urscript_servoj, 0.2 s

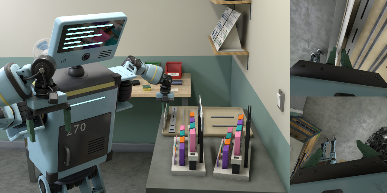R joints 133 56 -83 106 116 -115 57, 380 -299 410, 0 -1 -100, 0 -100 1, 110. L joints 89 138 -120 62 -58 62 -134, -209 776 79, 0 1 -100, 74 68 0, 17. Torso joints 491. Base. Camera 1379 -766 833, -73 63 -28, 66 75 -3
servoj([2.3270, 0.9814, -1.4502, 1.8509, 2.0284, -2.0047, 0.9870]) # right
rq_move(0) # right
servoj([1.5550, 2.4055, -2.0940, 1.0825, -1.0182, 1.0755, -2.3458]) # left
rq_move(216) # left
set_torso([0.491])
set_base([0.000, 0.000, 0.0000])

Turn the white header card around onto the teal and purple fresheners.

servoj([1.5970, 2.3905, -2.1385, 1.0667, -1.0304, 1.0486, -2.3477]) # left
set_base([0.000, 0.000, -0.0001])
